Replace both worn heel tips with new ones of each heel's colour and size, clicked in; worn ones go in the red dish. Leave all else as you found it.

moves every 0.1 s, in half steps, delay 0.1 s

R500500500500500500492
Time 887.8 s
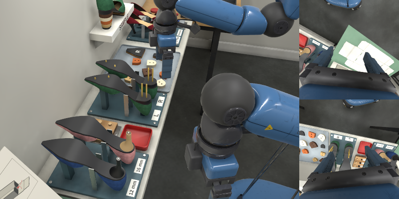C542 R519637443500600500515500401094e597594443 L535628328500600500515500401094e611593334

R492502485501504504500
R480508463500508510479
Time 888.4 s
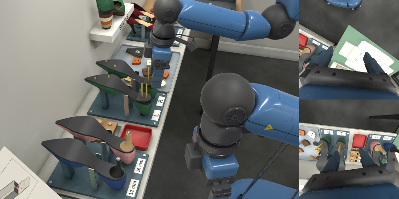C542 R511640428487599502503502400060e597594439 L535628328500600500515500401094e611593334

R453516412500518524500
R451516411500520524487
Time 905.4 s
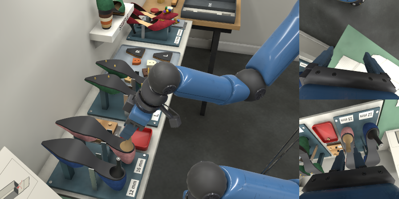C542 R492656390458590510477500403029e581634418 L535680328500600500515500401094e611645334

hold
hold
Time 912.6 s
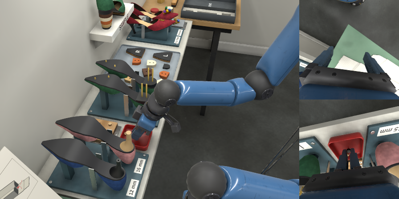C542 R496687414459591510477500403020e596645432 L535680328500600500515500401094e611645334

hold
hold
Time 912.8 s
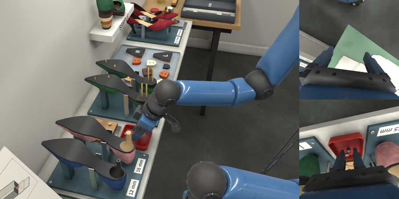C542 R496687414459591510477500403026e596645432 L535680328500600500515500401094e611645334

hold
R498476500
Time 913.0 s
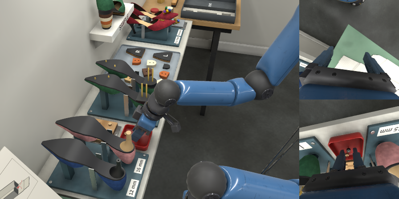C542 R496687414459591510477500403026e596645432 L535680328500600500515500401094e611645334

R492456501500498500500
R464458506500492500500
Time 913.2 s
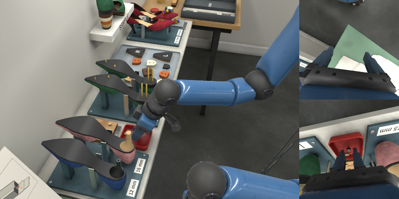C542 R496684414459590510477500403026e595645432 L535680328500600500515500401094e611645334

R435466510500486500500
R419480515500482498500
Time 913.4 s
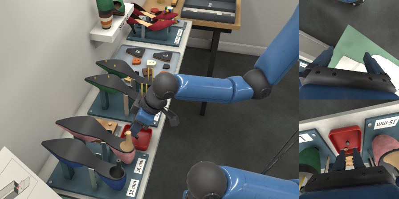C542 R491679415458590508481500402026e588642432 L535680328500600500515500401094e611645334

R417494515500482498500
R431506513500486500500
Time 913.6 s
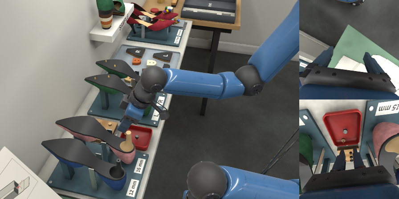C542 R481678417459591505488500401026e580637432 L535680328500600500515500401094e611645334

R451512508500490502500
R468516501
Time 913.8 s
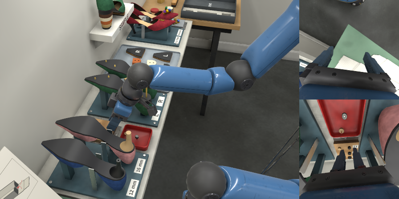C542 R475678418459591504492500400026e578635432 L535680328500600500515500401094e611645334

R478518500
R488514500
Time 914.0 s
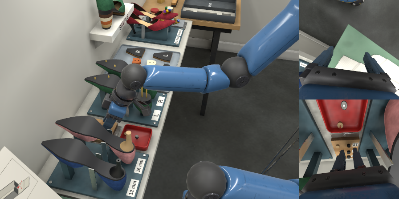C542 R471681418458591503494500400026e573632432 L535680328500600500515500401094e611645334

hold
hold
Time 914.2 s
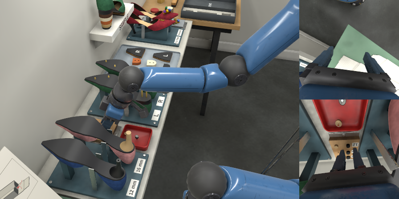C542 R470682418458591503494500400026e573631432 L535680328500600500515500401094e611645334

hold
hold
hold
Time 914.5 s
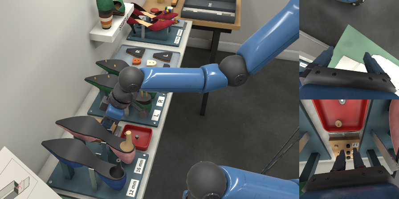C542 R470682418458591503494500400026e573631432 L535680328500600500515500401094e611645334

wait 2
R500510500
R500518500
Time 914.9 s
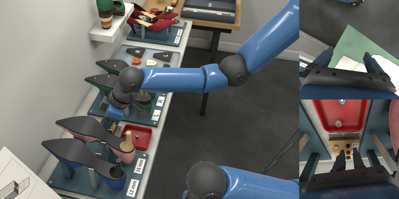C542 R470682418458591503494500400026e573631432 L535680328500600500515500401094e611645334

R500520500
R500518500
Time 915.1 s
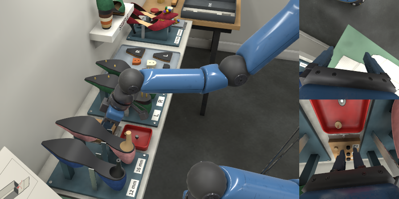C542 R470685418458591503494500400026e573631432 L535680328500600500515500401094e611645334

R500512500
hold
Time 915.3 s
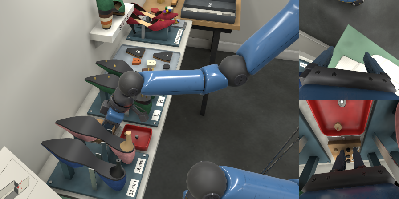C542 R470686418458591503494500400026e573631432 L535680328500600500515500401094e611645334

R500500500500500500474
hold
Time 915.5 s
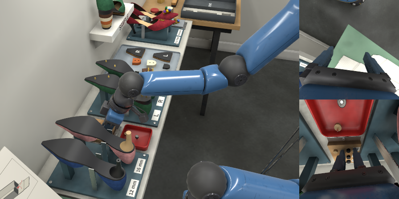C542 R470687418458591503494500400026e573631432 L535680328500600500515500401094e611645334

hold
hold
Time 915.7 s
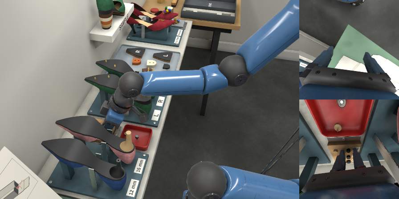C542 R470687418458591503494500400023e573631432 L535680328500600500515500401094e611645334

hold
hold
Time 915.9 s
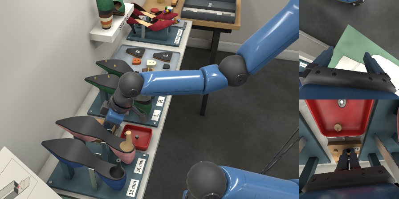C542 R470687418458591503494500400010e573631432 L535680328500600500515500401094e611645334

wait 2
R500480500
R502460500
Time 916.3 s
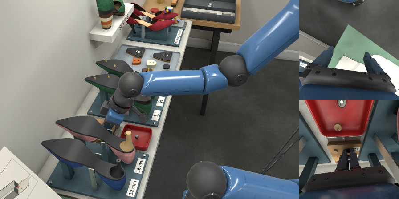C542 R470687418458591503494500400010e573631432 L535680328500600500515500401094e611645334

R504450499
R510446500500502500500
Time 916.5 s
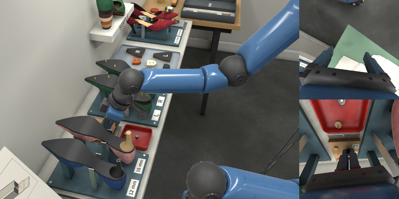C542 R470682418458591503494500400010e573631432 L535680328500600500515500401094e611645334

R522434498500504500500
R532420497500506500500
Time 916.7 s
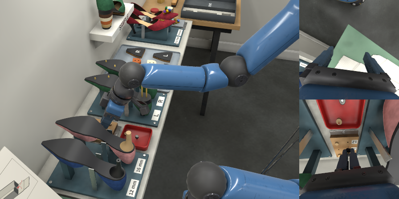C542 R472674418458590503493500400010e575633432 L535680328500600500515500401094e611645334

R535412492500508500500
R538414484500510498500
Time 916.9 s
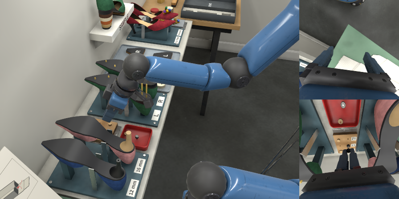C542 R476665418457590504490500400010e576634431 L535680328500600500515500401094e611645334

R534424462500508498500
R529438439500508500500
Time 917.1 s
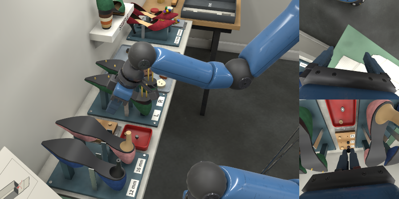C542 R480656415458591505487500401010e576633429 L535680328500600500515500401094e611645334

R521460420500508500500
R511478407500506500500
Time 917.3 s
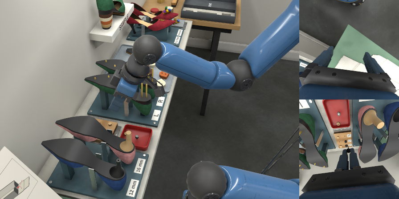C542 R483650408458590507484500401010e575632424 L535680328500600500515500401094e611645334

R509488403500506500500
R506490402500504500500
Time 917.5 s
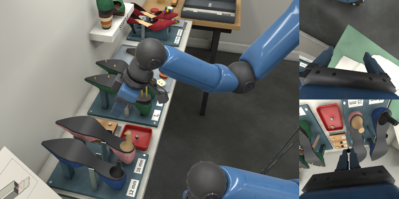C542 R484648397458590508482500402010e575629419 L535680328500600500515500401094e611645334

R507494404500504500500
R507494406500504500500
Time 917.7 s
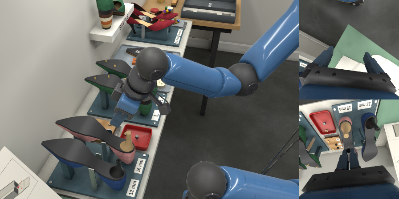C542 R485647389458591508480500402010e574627416 L535680328500600500515500401094e611645334

R507498418500504500500
R506504434
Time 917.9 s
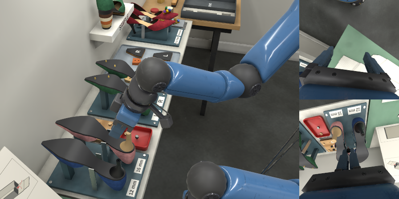C542 R486646376459591510478501402010e573622407 L535680328500600500515500401094e611645334

R503516457498502500500
R503526479
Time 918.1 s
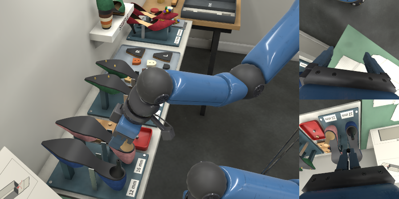C542 R486647370459590510477501403010e573621406 L535680328500600500515500401094e611645334

R501522492
R502514498
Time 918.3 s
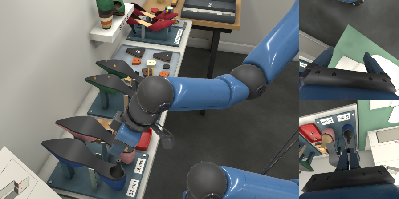C542 R486650367459591510477500403010e574621405 L535680328500600500515500401094e611645334

hold
hold
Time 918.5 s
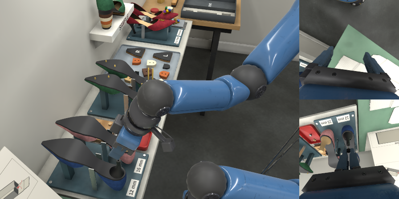C542 R487652367459591510477500403010e574621405 L535680328500600500515500401094e611645334

hold
hold
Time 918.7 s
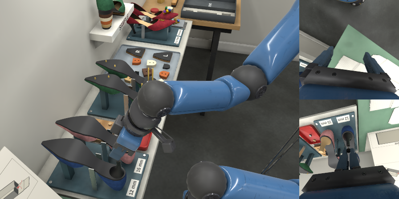C542 R487652367459591510477500403010e574621405 L535680328500600500515500401094e611645334

hold
R498504500
R496508501
R498512500
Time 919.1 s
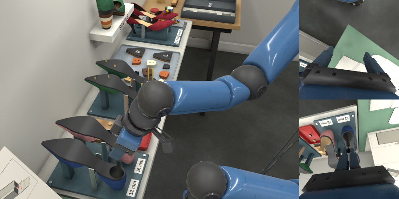C542 R486652367459591510477500403010e574621405 L535680328500600500515500401094e611645334

R500512500
R500508500
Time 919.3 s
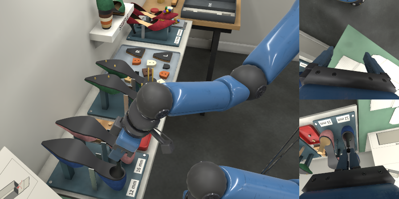C542 R486654367459591510477500403010e574621405 L535680328500600500515500401094e611645334

hold
hold
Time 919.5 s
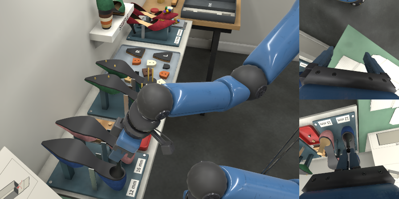C542 R486654367459590510477500403010e574621405 L535680328500600500515500401094e611645334

hold
R500512500
R500518500
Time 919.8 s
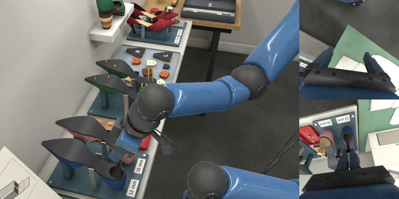C542 R486654367459591510477500403010e574621405 L535680328500600500515500401094e611645334

R500524500
R498524500
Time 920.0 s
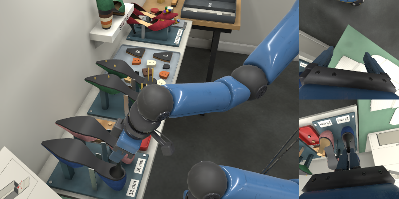C542 R486655367458590510477500403010e574622405 L535680328500600500515500401094e611645334

R498528500
R498532500
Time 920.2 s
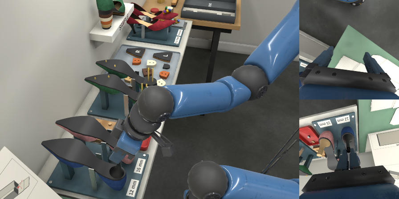C542 R486655367458590510477500403010e574622405 L536680328500600500515500401094e611645334

hold
R498530500
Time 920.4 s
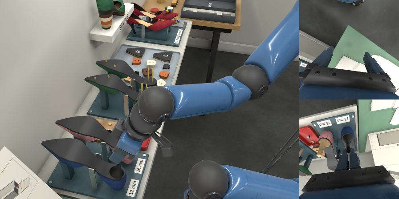C542 R486655367457590510477499403010e575622405 L536680328500600500515500401094e611645334

hold
hold
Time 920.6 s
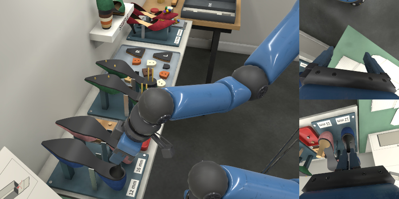C542 R486656367458590510477500403010e575622405 L536680328500600500515500401094e611645334

R498514500
R498504500
R498500500
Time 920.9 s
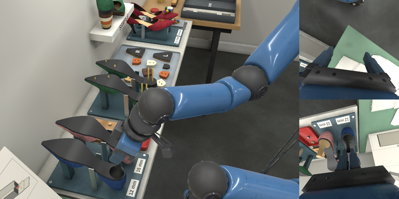C542 R486656367458590510477500403010e575622405 L535680328500600500515500401094e611646334

R500496500
hold
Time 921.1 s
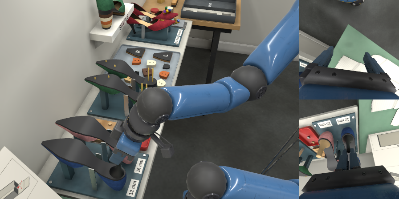C542 R486656367459591510477500403010e574622405 L535680328500600500515500401094e611646334

hold
R500496500500500500516
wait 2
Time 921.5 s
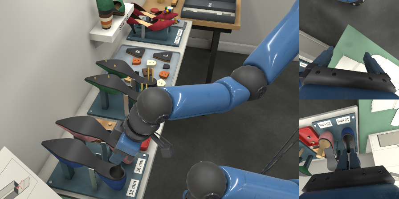C542 R486656367459591510477500403010e574622405 L535680328500600500515500401094e611645334

hold
hold
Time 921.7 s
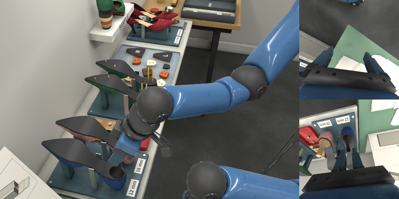C542 R486656367459591510477500403026e574622405 L535680328500600500515500401094e611645334

R500502500
R500492500
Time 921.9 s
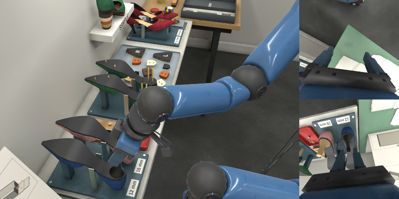C542 R486656367459591510477500403026e574622405 L535680328500600500515500401094e611645334

R502470500
R514454498500500500514
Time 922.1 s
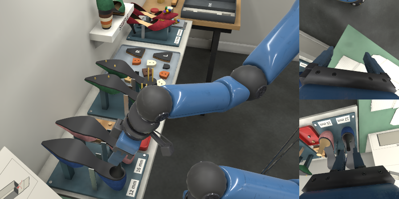C542 R486654367459591510477500403026e574622405 L535680328500600500515500401094e611645334

R533446493
R553450487500500500534
